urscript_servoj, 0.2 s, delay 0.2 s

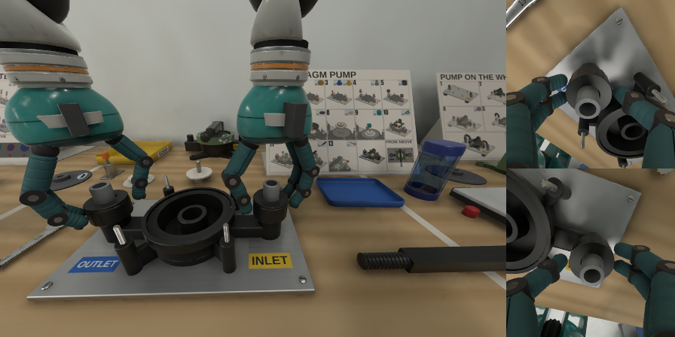R joints 107 40 -95 106 -83 69 -26, 402 -24 71, 1 2 -100, 36 -93 -1, 54, tips 0 -36 146, 12 35 147, -12 35 147. L joints 93 70 -87 119 -88 73 26, 398 205 69, 0 -1 -100, 75 -66 1, 53, tips 0 36 145, 12 -34 147, -12 -34 147. Torso joints 477. Base. Head 0 25. Camera 200 0 213, 91 0 -42, 0 -100 0
servoj([1.8617, 0.7014, -1.6518, 1.8449, -1.4473, 1.1991, -0.4598]) # right
rq_move(146) # right
set_thumb([0.000, -0.036, 0.146]) # right
set_index([0.012, 0.035, 0.147]) # right
set_middle([-0.012, 0.035, 0.147]) # right
servoj([1.6190, 1.2213, -1.5238, 2.0692, -1.5307, 1.2812, 0.4569]) # left
rq_move(148) # left
set_thumb([0.000, 0.036, 0.145]) # left
set_index([0.012, -0.034, 0.147]) # left
set_middle([-0.012, -0.034, 0.147]) # left
set_torso([0.477])
set_base([0.000, 0.000, 0.0000])
set_head([-0.0004, 0.4380])

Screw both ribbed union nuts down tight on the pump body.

servoj([1.8191, 0.7046, -1.6045, 1.8432, -1.4739, 1.2410, -1.3535]) # right
rq_move(145) # right
servoj([1.6240, 1.2233, -1.5321, 2.0669, -1.5306, 1.2766, 1.3504]) # left
rq_move(147) # left
set_thumb([0.000, 0.036, 0.146]) # left
set_index([0.012, -0.035, 0.147]) # left
set_head([0.0016, 0.4372])
